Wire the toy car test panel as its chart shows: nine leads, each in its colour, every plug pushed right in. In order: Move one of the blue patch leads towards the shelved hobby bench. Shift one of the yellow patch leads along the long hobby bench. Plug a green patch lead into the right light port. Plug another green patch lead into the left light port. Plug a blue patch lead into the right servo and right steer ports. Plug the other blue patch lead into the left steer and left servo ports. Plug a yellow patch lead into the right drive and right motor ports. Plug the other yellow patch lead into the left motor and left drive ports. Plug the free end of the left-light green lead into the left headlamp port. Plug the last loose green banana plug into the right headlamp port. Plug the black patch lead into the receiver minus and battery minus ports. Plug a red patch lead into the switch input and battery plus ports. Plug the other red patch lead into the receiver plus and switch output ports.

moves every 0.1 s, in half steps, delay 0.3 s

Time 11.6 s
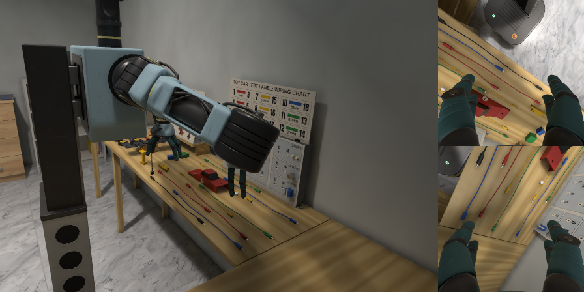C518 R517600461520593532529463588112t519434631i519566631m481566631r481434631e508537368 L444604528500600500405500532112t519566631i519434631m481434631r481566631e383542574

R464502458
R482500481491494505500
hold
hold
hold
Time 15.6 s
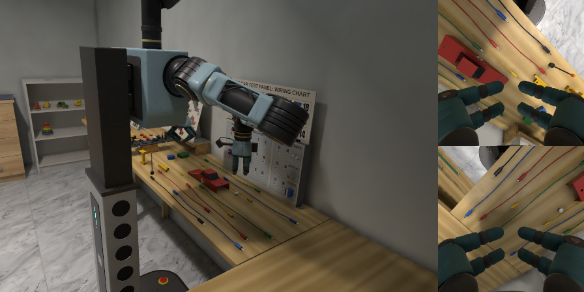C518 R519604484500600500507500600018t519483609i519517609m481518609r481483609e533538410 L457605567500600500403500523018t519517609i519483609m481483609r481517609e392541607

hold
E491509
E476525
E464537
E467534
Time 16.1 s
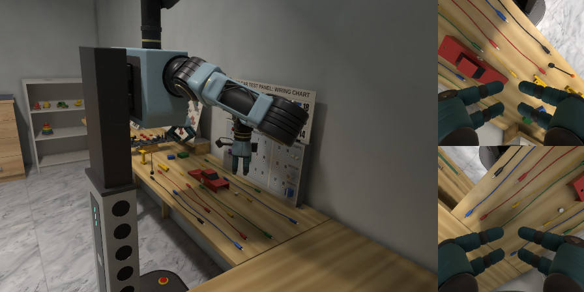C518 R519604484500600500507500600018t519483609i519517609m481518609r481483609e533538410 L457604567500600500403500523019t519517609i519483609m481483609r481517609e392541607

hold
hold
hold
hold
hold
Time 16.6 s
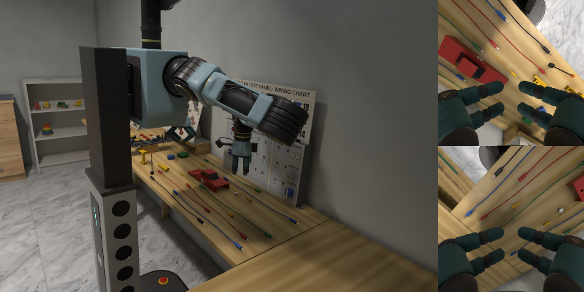C518 R519604484500600500507500600018t519483609i519517609m481517609r481483609e533538410 L457604567500600500403500523019t519517609i519483609m481483609r481517609e392541607

hold
R515504503492510507500 L514506491496492509500
R534510508489522512500 L531512481494484515500
R564520514494538508500 L559522467496474512500
R586528521502552497500 L582530456502466501500
R603534521505562489500 L597538445506458492500
R611536522505568489500 L604540440507454488500
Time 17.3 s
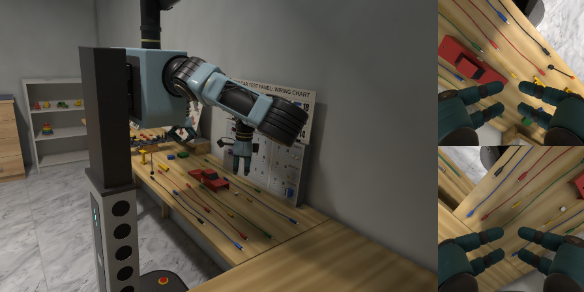C518 R520605484497600497511503599018t519483609i519517609m481518609r481483609e534539411 L458605566497600498402497520019t519517609i519483609m481483609r481517609e396544607

R614536524503570492500 L608542438505452489500
R612536523504568495500 L609544439503450492500
R601532522502560497500 L611544440501450496500
R586528518502552497500 L611544440500450497500
R565520513501540496500 L607542442500452497500
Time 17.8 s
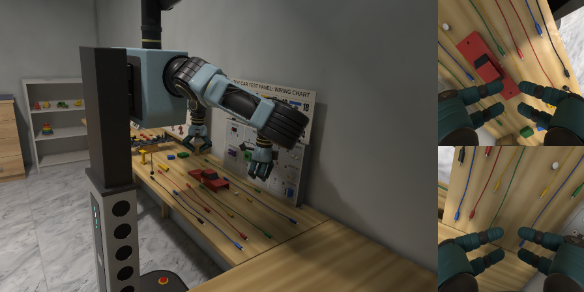C518 R540612488498600499550502587018t519483609i519517609m481518609r481483609e535541414 L477613556498600500400498492019t519517609i519483609m481483609r481517609e416558601

R546514509500528497500 L602540446500454497500e588522428
R526506504500516497500 L590536452500458497500
L577530460500464497500
L557522470500472497500
L540516480501480496500
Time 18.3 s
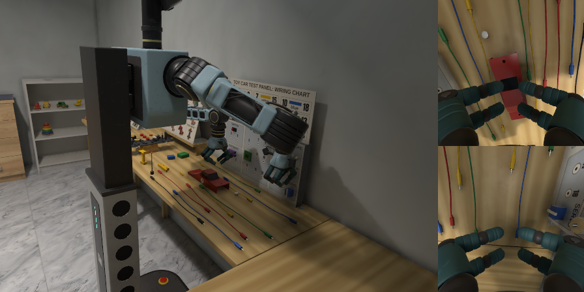C518 R558618492499600500577501564018t519483609i519517609m481518609r481483609e537546421 L502622544499600500410499457019t519517609i519483609m481483609r481517609e440568584

L523508489
hold
hold
hold
L497500500500500500500
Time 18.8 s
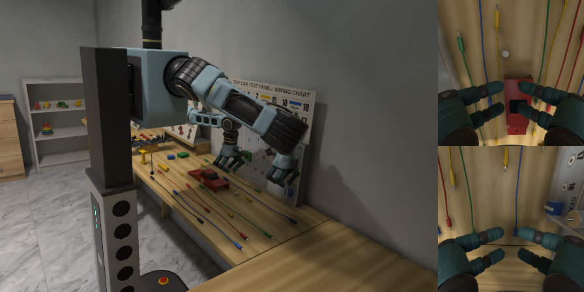C518 R559618492500600500578500562018t519483609i519517609m481518609r481483609e537546421 L512626538500600500418500442019t519517609i519483609m481483609r481517609e446568577

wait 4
R498498503 L496498502
hold
hold
R497498500
hold
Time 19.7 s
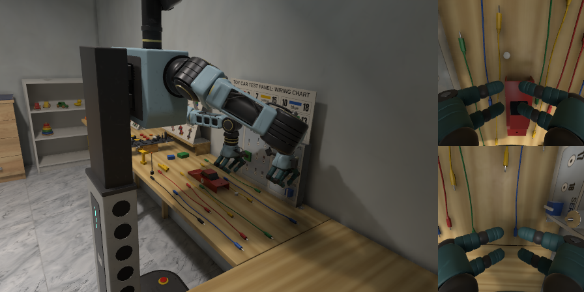C518 R559618493500600500578500562018t519483609i519517609m481518609r481483609e537546421 L512626538500600500418500442019t519517609i519483609m481483609r481517609e446568577

hold
B502496500
B506487500
L500500500 B510478500
B510478500
B506487500
hold
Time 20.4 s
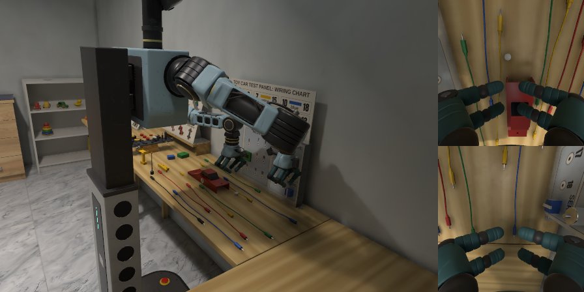C518 R563617491500600499578500562018t519483609i519517609m481518609r481483609e542546419 L516626537500600500418500442019t519517609i519483609m481483609r481517609e451568575

hold
hold
hold
hold
hold
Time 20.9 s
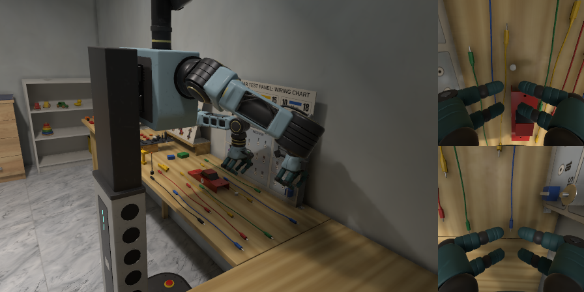C518 R566617489500600500578500562018t519483609i519517609m481518609r481483609e545546417 L519626535500600500418500442019t519517609i519483609m481483609r481517609e453569573

hold
hold
hold
hold
hold
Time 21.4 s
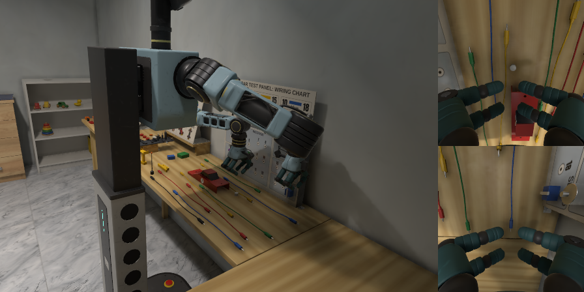C518 R567618488500600500578500562018t519483609i519517609m481518609r481483609e545546417 L520627534500600500418500442019t519517609i519483609m481483609r481517609e454568573

R499518502502502501500
R499540502502504501500
R498570503503506502500
R499588504506508502500
R499592504506508502500
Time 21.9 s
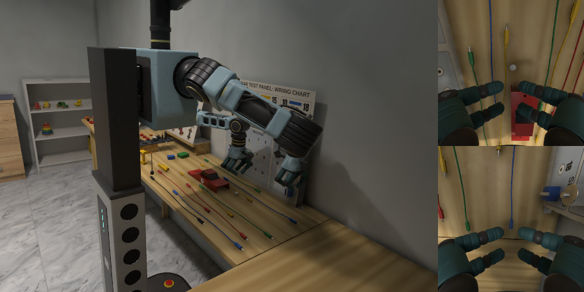C518 R567619489500600500579500562018t519483609i519517609m481518609r481483609e545546417 L520627534500600500418500442019t519517609i519483609m481483609r481517609e454568573

R499586502
R497570500
R497552500
R497530500
hold
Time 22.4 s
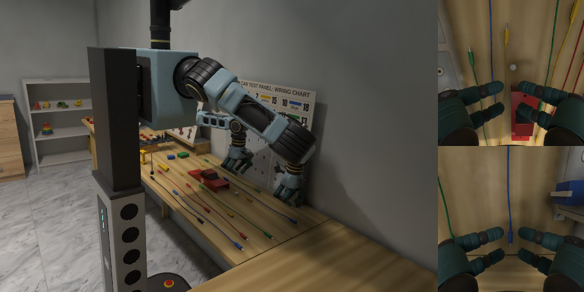C518 R567636489497600503581501558018t519483609i519517609m481518609r481483609e543552421 L520627534500600500418500442019t519517609i519483609m481483609r481517609e454568573

hold
hold
hold
hold
hold
R497514500500498500500
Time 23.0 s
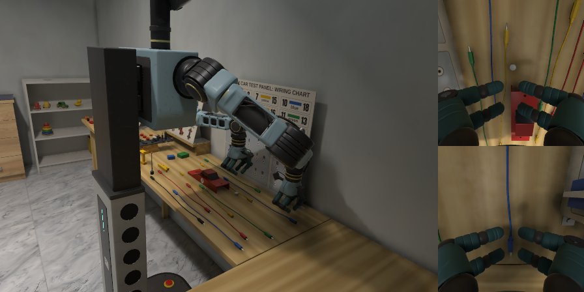C518 R567641489498600503581500558018t519483609i519517609m481518609r481483609e542555422 L520627534500600500418500442019t519517609i519483609m481483609r481517609e454568573

R496532499500496500500
R493542500
R494542501
R496536499
R496532499
R497522500
hold
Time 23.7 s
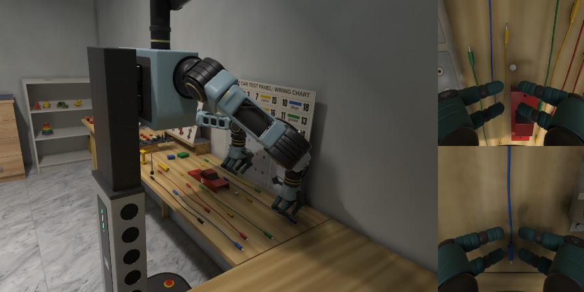C518 R567647489498600503580500559018t519483609i519517609m481518609r481483609e541558424 L520627534500600500418500442019t519517609i519483609m481483609r481517609e454568573

hold
R497502500m500500501
Rr500500501
hold
Rm500500502r500500502
